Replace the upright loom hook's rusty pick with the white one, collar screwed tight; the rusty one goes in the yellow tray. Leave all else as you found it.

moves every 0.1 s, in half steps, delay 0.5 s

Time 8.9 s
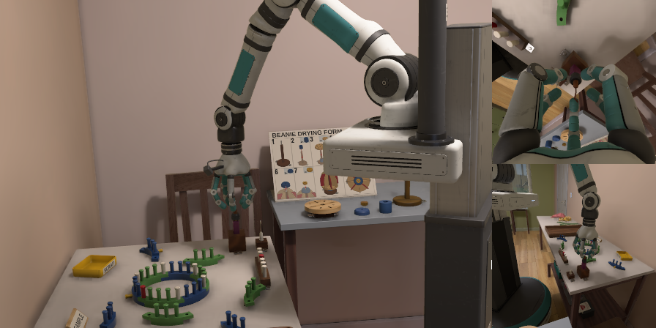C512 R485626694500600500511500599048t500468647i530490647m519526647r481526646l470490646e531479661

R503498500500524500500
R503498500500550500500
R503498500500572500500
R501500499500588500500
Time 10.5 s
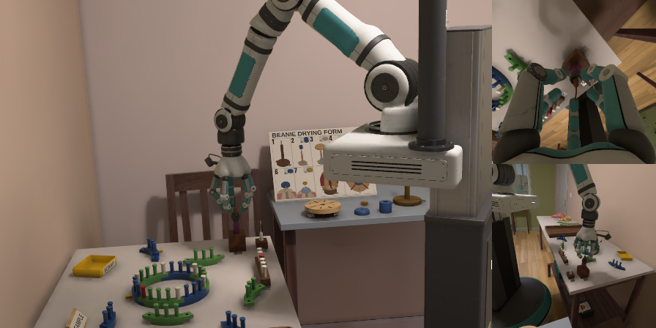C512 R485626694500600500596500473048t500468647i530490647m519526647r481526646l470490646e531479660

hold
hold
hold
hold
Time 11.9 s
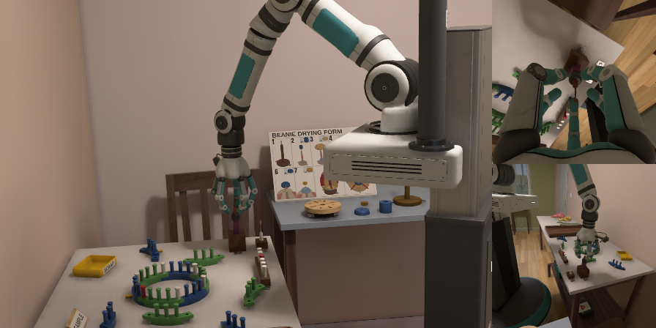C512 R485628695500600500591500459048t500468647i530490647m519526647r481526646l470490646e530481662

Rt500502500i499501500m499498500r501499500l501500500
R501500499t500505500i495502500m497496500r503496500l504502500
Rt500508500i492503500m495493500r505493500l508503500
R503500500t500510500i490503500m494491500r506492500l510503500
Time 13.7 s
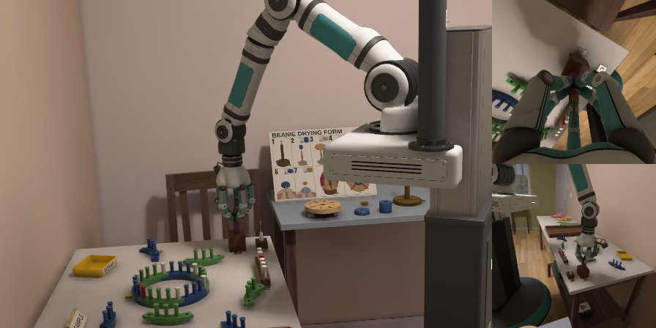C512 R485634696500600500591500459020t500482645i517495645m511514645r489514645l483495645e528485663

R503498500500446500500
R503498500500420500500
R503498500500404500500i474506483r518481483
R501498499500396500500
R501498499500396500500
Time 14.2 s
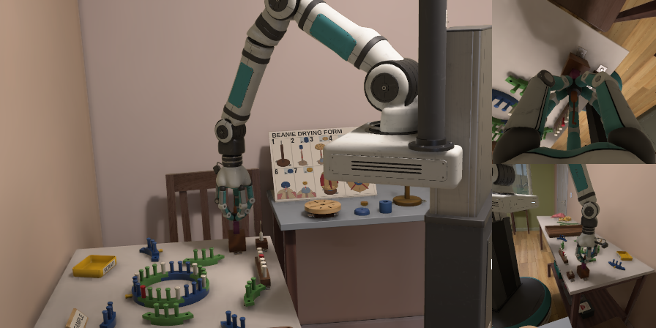C512 R485634696500600500594500467020t500482645i517495645m511514645r489514645l484494645e528485663

R501498501500396500500
R501498501500394500500
R503498500500394500500
R503498500500396500500i474505483
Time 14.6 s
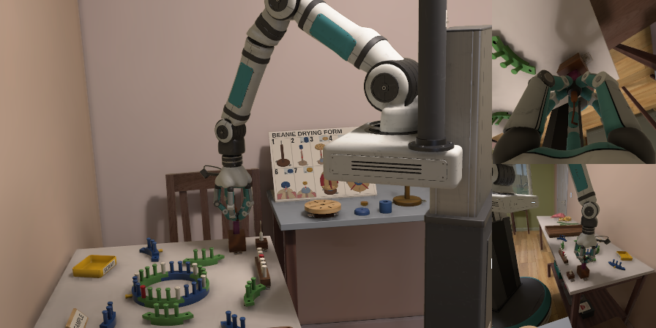C512 R485634696500600500594500533019t500483645i517495645m510515645r489514645l484494645e528485663

R503498500499396499500
R501498499499396499500
R501498499499396501500
R503496500499394501500
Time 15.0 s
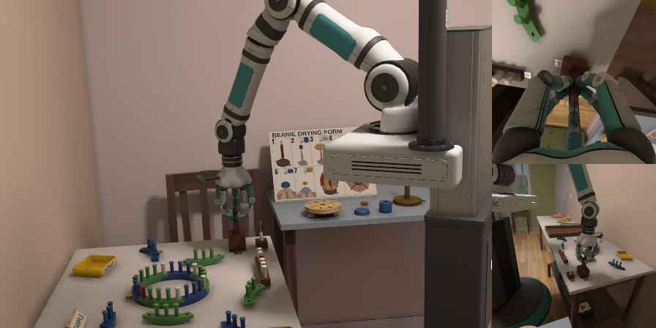C512 R485634696500600501543499590019t500483645i517495645m510515645r489514645l484494645e528484663

R501496501500394500500
R501498501500396500500
R501498499500396500500
R501498499500396500500
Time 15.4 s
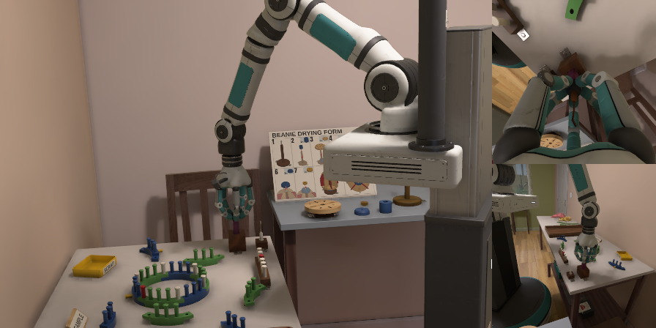C512 R485634695500600500467500595020t500482645i517495645m510514645r489514645l484494645e528484663

R500498500500394500500i474505483m484478482r518481483
R501498501500394500500
R503498500500396500500
R501498499500396500500
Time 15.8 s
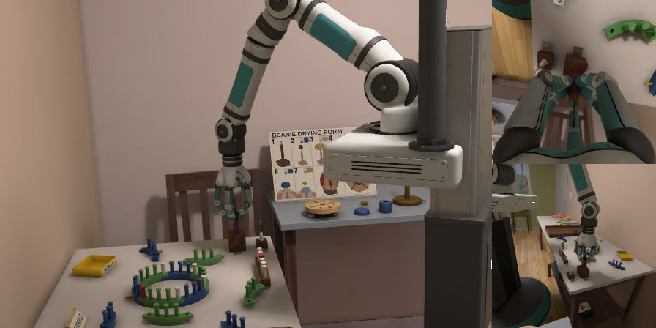C512 R485634696500600500410500544020t500482645i517495645m511514645r489514645l484494645e528484663

R501498499500396500500
R501498499500396500500i475508484m481480483r515480484l525505484
R503498500500394500500
R503496500500394500500i476509483m480481482r514479484l525503484
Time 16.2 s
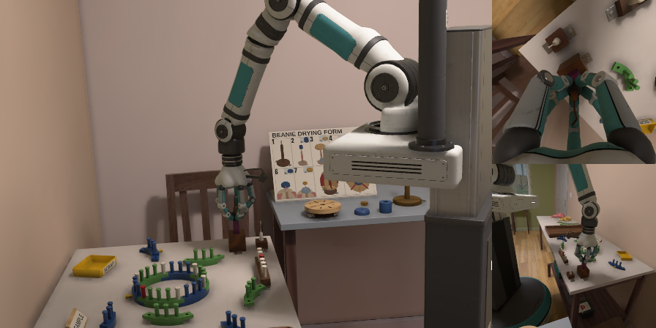C512 R485634696500600500406500467020t500482645i516493645m512513645r490515645l483495645e528485663

R503498500499396501500
R500498500499396501500
R501498499500396500500t500517490i478508486m483482485r514481486l523504486
R501498499500406500500t500508496i489504494m492491494r507491494l511502494
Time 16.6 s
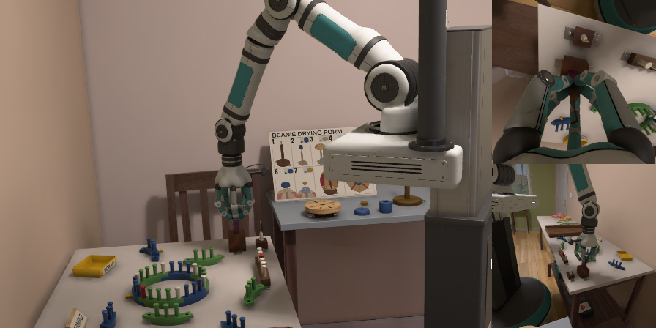C512 R485634696501600500457500410019t500482645i516492645m513513646r491515645l483496645e528484663

R503498500500422500500t500499500i500499500m500499500r501500500l500501500
R503498500500452500500m501500500r500501500l499500500
R501498499500480500500i500499500
Rt500500499i500500499m500500499r500501499l500500499
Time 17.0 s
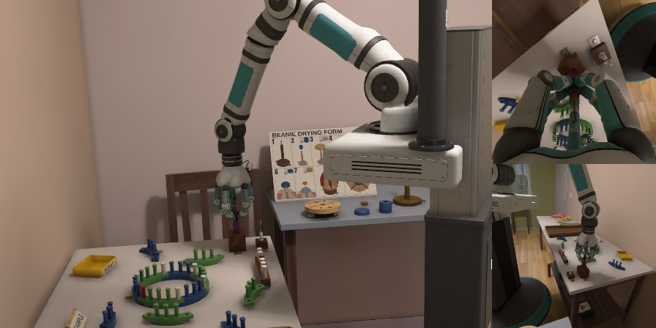C512 R485634696501600500533500406019t500482645i516493645m512513646r490515645l483495645e528484663

Rt500499499i501500499m501501499r499501499l499500499
R501498501t500495500i505498500m503505500r497504500l495498500
Rt500493501i507498500m503507500r496505501l494498501
Rt500495501i506499501
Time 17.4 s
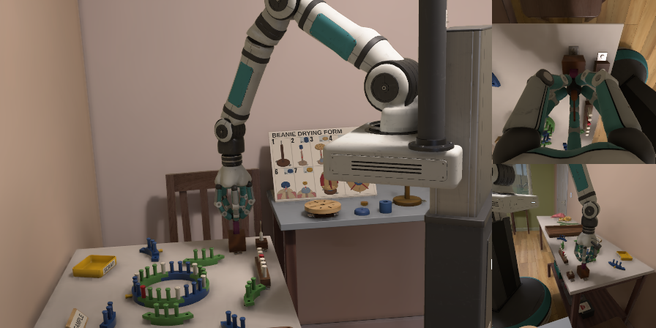C512 R485634695501600500566500425024t500480646i518492646m513515646r489516646l481494646e528484663

R503498500500506503500m501503501l497499501
R503498500500530503500i501501501m500501501
R503498500500558500500r499500500
R501498499500582500500
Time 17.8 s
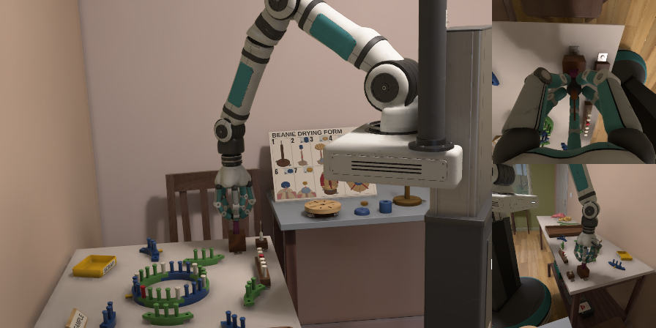C512 R485634696501600500566499425032t500475646i522491646m515518646r487520646l478493645e528484663

R501498499500598500500
R501498499500604500500
R501498501500604500500
R501498501500604500500
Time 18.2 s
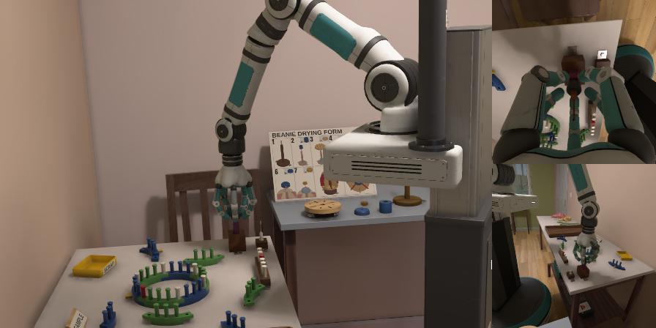C512 R485633696500600500548500412038t500473646i526491647m516522647r485522646l475492646e528484663

R503498500500606500500
R501498499500606500500
R501498499500604500500
R503498500500604500500
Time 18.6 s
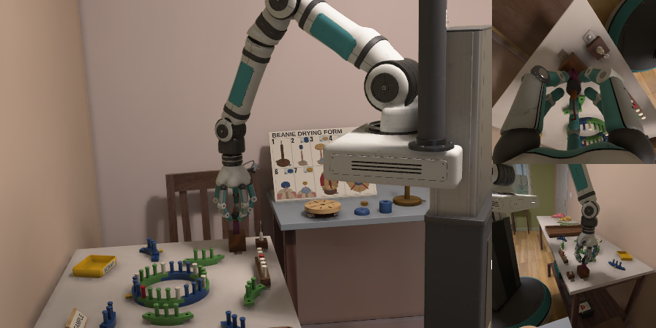C512 R485633696500600500475500403038t500473646i525492647m516522647r485522646l475492646e528484663

R503498500500606500500
R501498501500606500500
R500498500500604500500
R501498499500604500500
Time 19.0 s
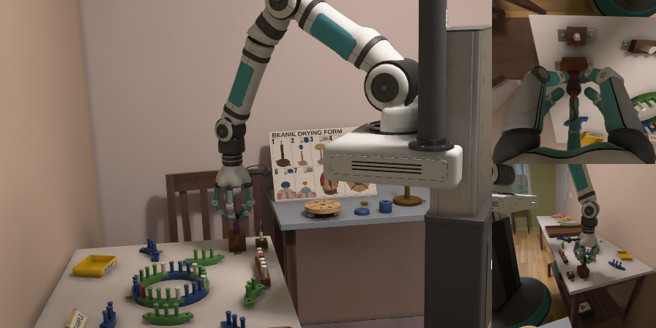C512 R485633696500600500414500450038t500473646i525492647m516522647r485522646l475492646e528484663

R503498500500604500500
R503498500500604500500
R503498500501606501500
R501498499501606501500
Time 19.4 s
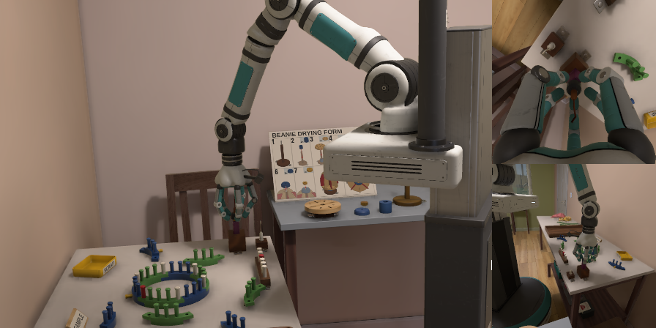C512 R485633696500600500403500526038t500473646i525492647m516522647r485522646l475492646e528484663

R500498500500604500500
R501498501500604500500
R503498500500604500500
R503498500501606501500
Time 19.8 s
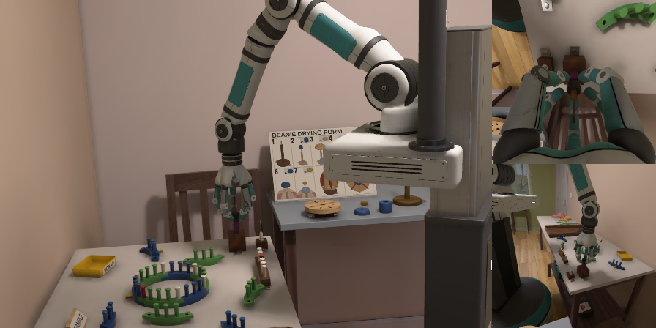C512 R485633696500600500450500587038t500473646i525492647m516522647r485522646l475492646e528484663

R501498499501606501500
R501498499500604500500
R503498500500604500500
R501498501500604500500
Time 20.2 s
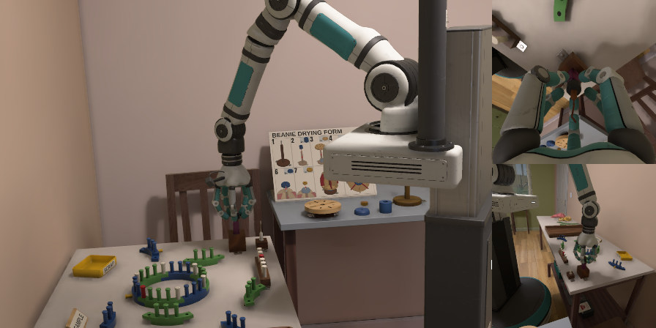C512 R485633696500600500526500597038t500473646i525492647m516522647r485522646l475492646e528484663

R503498500500604500500
R501498499501604501500i499501500m499499500l500500501
R501498499501592501500t500504501i495502500m497496500r502497501l504501501
R501498499500574500500t500507500m496496500r504494500l507502500
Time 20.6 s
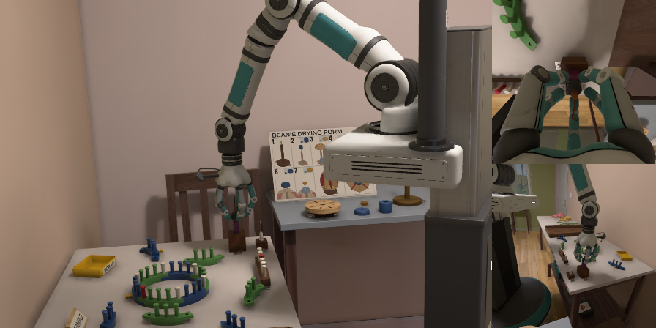C512 R485633696500600500587499549038t500473646i525492647m516522647r485522646l475492646e528484663

R501498501500546500500t500505500i494502500m496496500r506492500
R501498501500518500500t500506500i494502500m496495500r503495500l506502500
Rt500501499i498500499m499498499r500499499l502500499
R503498500500498500500t500504497i494502496m496495496r503496496l506502496
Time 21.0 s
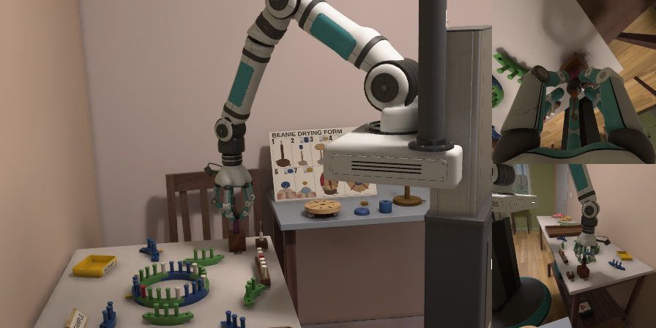C512 R485633695500600500597500477036t500474647i524492647m515520647r485521646l475492647e528484663

R503498500500478500500t500508495i488504492m493489492r508490492l513504492
R501498499500450500500t500512494i483506490m490486490r511486490l517505490
R501498499500424500500i484505491r510487492
R503498500500406500500
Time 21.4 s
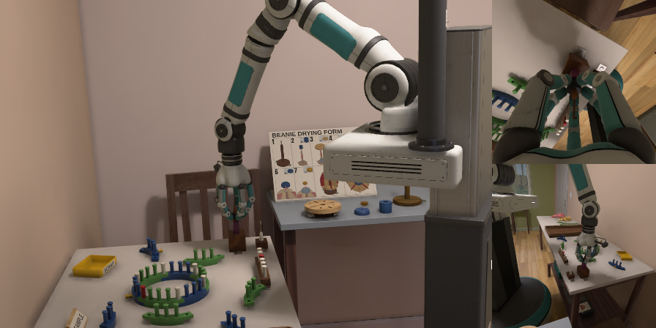C512 R485633696500600500590500457024t500480647i519494647m512516647r488516647l481494647e528484663

R503496500499398501500
R500496500499394501500
R500498500500394500500
R501498501500396500500
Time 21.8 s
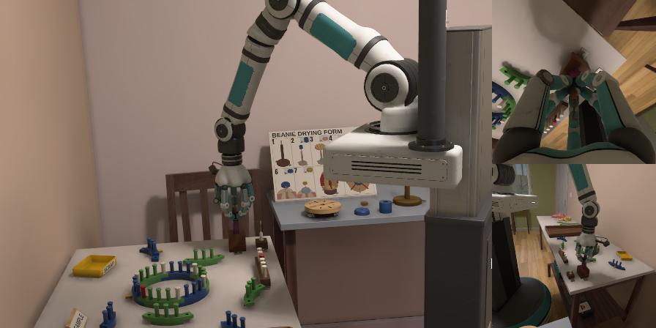C512 R485633696501600500599500490020t500482645i518494645m510515645r490514645l483495645e528484663

R503498500500396500500
R503498500500396500500
R501498499500394500500
R500498500499394501500m492486492
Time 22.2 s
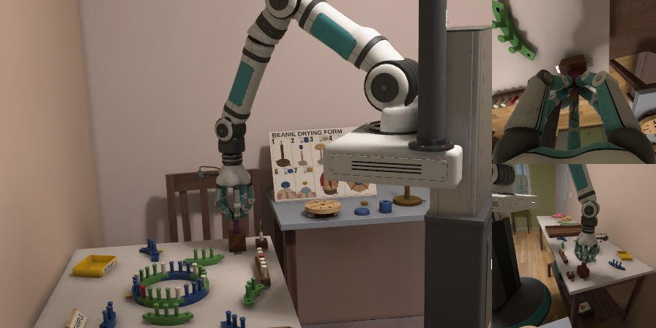C512 R485633696500600500578500563020t500482645i518494645m510515645r490514645l483495645e528484663

R500498500499396501500
R503498500500396500500
R503498500500394500500
R501498499500394500500
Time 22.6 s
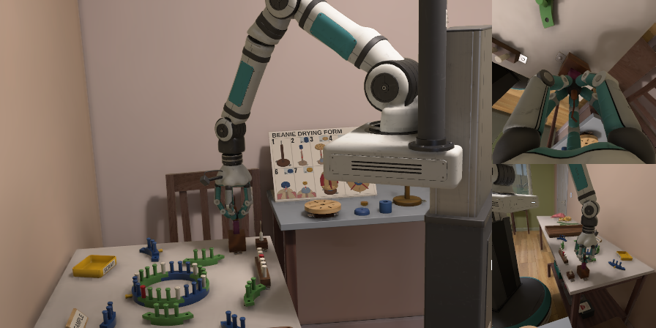C512 R485633696500600500511500599020t500482645i518494645m510515645r490514645l483495645e528484663

R501498499500396500500
R501496499500396500500
R503498500500396500500
R503498500500396500500
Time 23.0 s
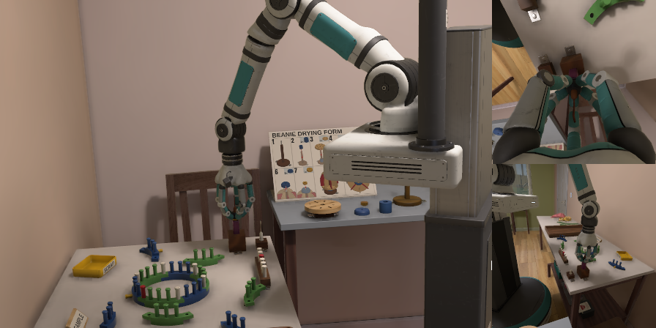C512 R485633696500600500437500578020t500481645i518494646m510515646r490514645l483495645e528484663

R503496500500394500500
R501496499500394500500
R501498499500396500500
R503498500500396500500
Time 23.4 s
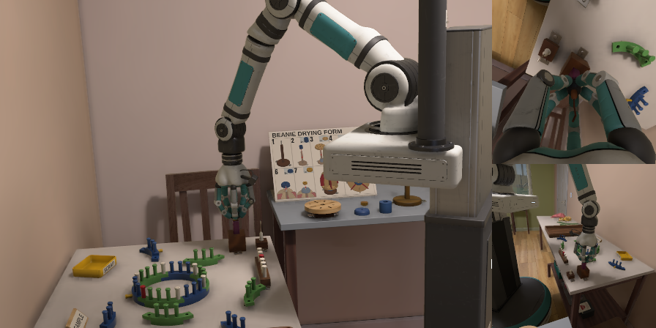C512 R485633696500600500401500511020t500482645i518494646m510515646r490514645l483495645e528484663

R503498500500394500500
R501498501500394500500
R500498500500396500500t500511494i485506492m492486492
R501498499500396500500
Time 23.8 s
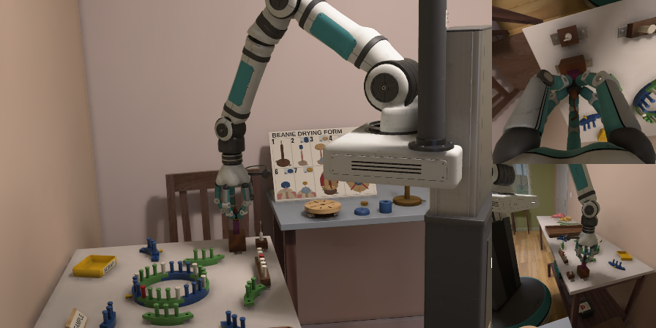C512 R485633696500600500422500437020t500482645i518494646m510515646r490514645l483495645e528484663

R503498500500396500500
R503498500500404500500t500506497i492503496m496493496r505494496l508502496
R503498500500418500500t500499500i500500499m500500499r500499500l501500500
R503496500500444500500i501500500m500501500r500501500l499500500
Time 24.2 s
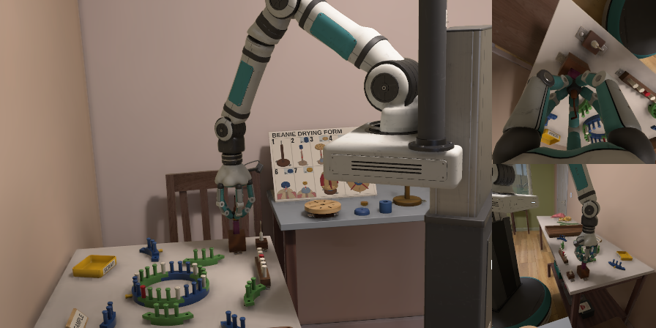C512 R485633696500600500490500401020t500481645i518494646m510515646r490514645l483495645e528484663

R503498500500476500500r500501500
Rt500500499m501500500l499500500
R500498500t500499499i501499499m501500499r500501499l499500499
Rt500495500i505498500m504504500r497504500l495499500
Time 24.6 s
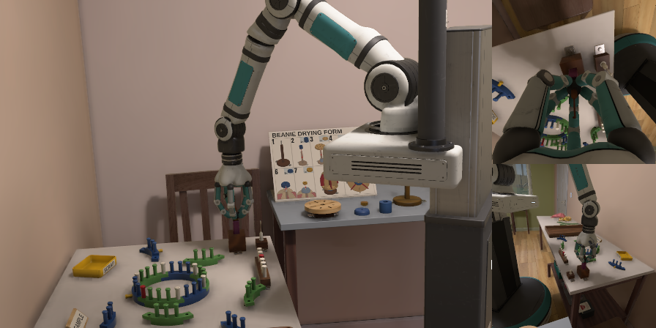C512 R485633696501600500557500418022t500481646i518494646m511516646r489514646l482494646e528484663

Rt500494501i506498500m504505500r496506500l495498500
R503498500l495498501
R503498500499502501500r498503501
R503498500499524501500i501500501
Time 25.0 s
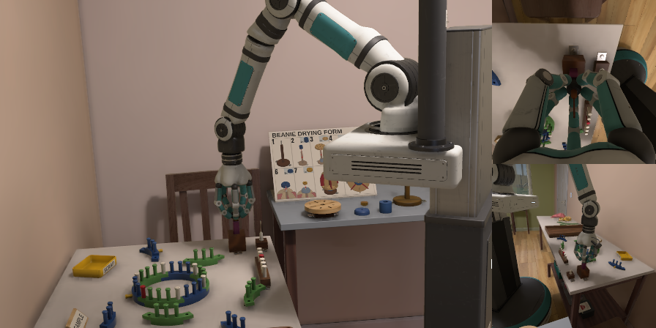C512 R485633696501600500565500424025t500479645i520494646m512517646r488516646l481494646e528484663

R503498500500552500500
R501498499500578500500
R501498499500594500500
R501498501500602500500
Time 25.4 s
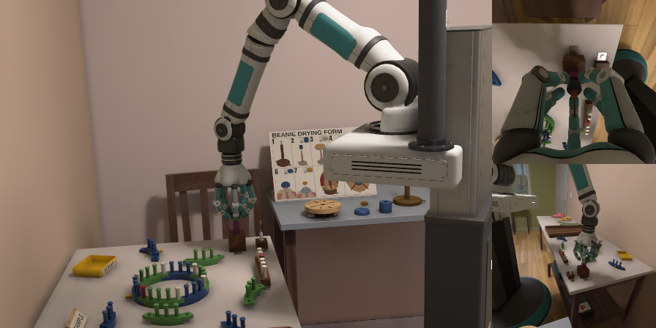C512 R485633696500600500565500424037t500473646i525492646m515521646r485521646l476492646e528484663

R501498501500604500500
R503498500500606500500
R501498499501606499500
R501498499501604499500
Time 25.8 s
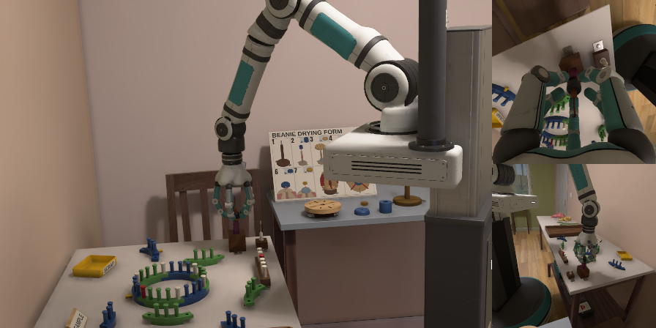C512 R485632695500600500517500401038t500473646i526492647m515522646r484522647l475492646e529484663

R501500499500604500500
R503498500500604500500
R501498501500604500500
R501498501501606501500
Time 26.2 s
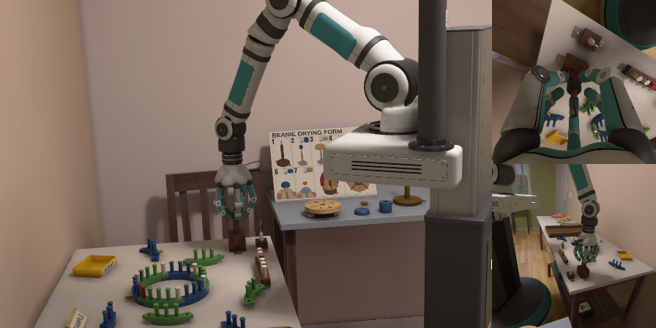C512 R485632696500600500442500419038t500473646i526492647m515522646r484522647l475492646e529484663

R503498500500606500500
R501498499500604500500
R501498499500604500500
R503498500500604500500
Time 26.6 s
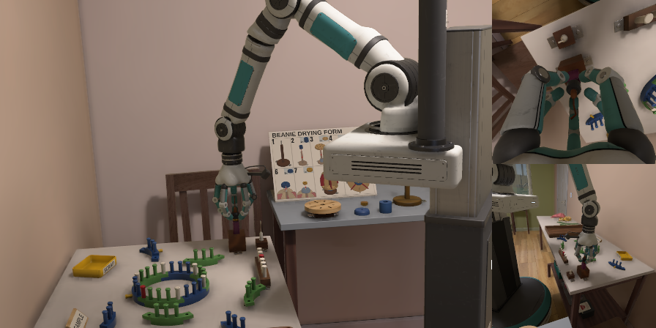C512 R485632696500600500401500483038t500473646i526492647m515522646r484522647l475492646e529484663

R503498500501604501500
R501498501501606501500
R501498499500606500500
R501498499499604501500
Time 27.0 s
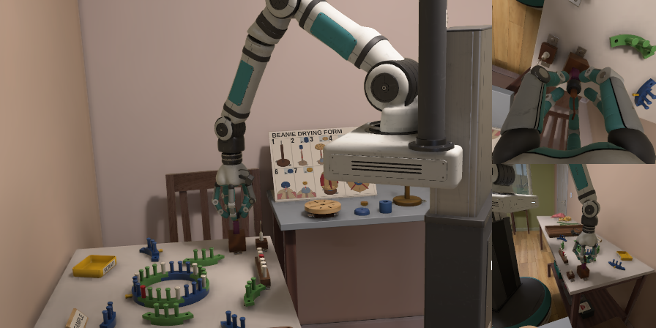C512 R485632695500600500419500558038t500473646i526492647m515522646r484522647l475492646e528484663

R503500500500604500500
R501498501500604500500
R500498500500604500500
R501498499501604501500
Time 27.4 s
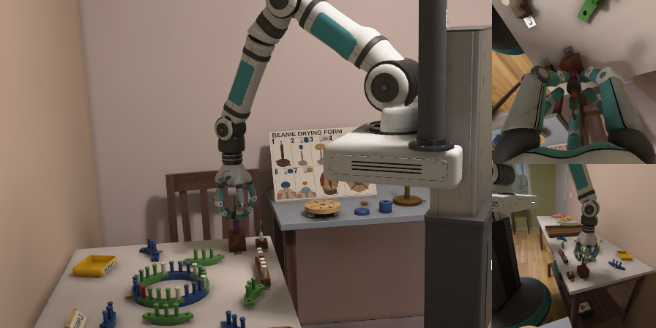C512 R485632696500600500484500599038t500473646i526492647m515522646r484522647l475492646e529483663

R503498500501604501500
R503498500500606500500
R503498500500606500500
R501498499500604500500i499500500m501501501
